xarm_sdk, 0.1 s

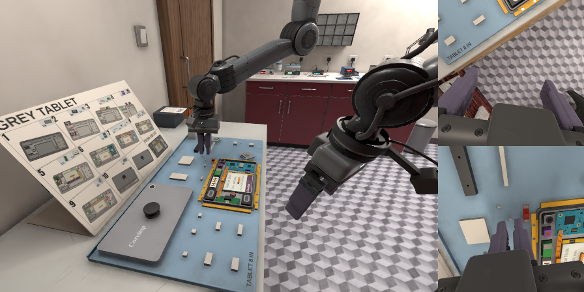R 353 -100 55, 0 0 -100, -100 7 0, 12. L 110 214 138, 18 -21 -96, -77 -64 0, 94. Base. Camera 254 511 395, 7 -88 -47, -100 -8 -1
right.set_servo_cartesian([352.6, -99.8, 54.6, -180.0, 0.2, -93.8])
right.set_gripper_position(106)
left.set_servo_cartesian([109.6, 213.7, 137.6, 179.9, -16.1, -50.4])
left.set_gripper_position(846)
base.move(0.0, 0.0, 0.0)

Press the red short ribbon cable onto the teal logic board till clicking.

right.set_servo_cartesian([352.4, -99.7, 54.1, -179.6, 0.2, -94.0])
right.set_gripper_position(84)
left.set_servo_cartesian([109.6, 213.5, 137.7, 179.9, -16.1, -50.3])
base.move(0.1, 0.0, 0.0)
